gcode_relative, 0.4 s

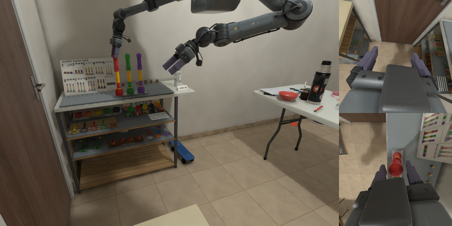R 587 -356 1147, 27 8 -96, 29 -96 0, 55. L 357 321 1162, 78 0 -62, 0 -100 0, 94. Base. Camera 587 1146 1326, -25 -88 -41, -96 27 0

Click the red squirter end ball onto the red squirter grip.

T1 G91 G1 X-12.8 Y2.6 Z53.7 A0.0 B0.0 C0.0 S94.0
